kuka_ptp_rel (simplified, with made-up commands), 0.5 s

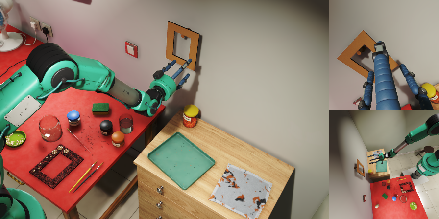R joints 22 14 44 86 -21 -54 12, 932 -279 539, 99 -10 -2, -10 -99 -1, 85. Torso joints 268. Camera -252 -751 1660, 61 28 -74, 46 -89 3

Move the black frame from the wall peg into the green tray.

PTP_REL {A1 -2.58, A2 7.25, A3 -2.56, A4 -8.12, A5 2.91, A6 3.81, A7 -0.80}
